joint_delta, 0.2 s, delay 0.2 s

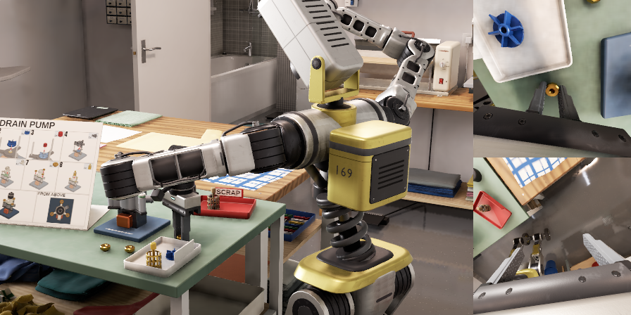R joints 145 63 -112 95 -63 115 -146, 370 -350 360, 0 0 -100, 0 -100 0, 110. L joints 72 53 -88 119 -106 85 152, 367 193 17, 0 1 -100, 100 -9 0, 23. Torso joints 445. Base. Camera -962 1222 704, 71 -65 -27, -68 -74 0

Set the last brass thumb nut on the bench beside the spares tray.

L499500499500499499500517 B500500500
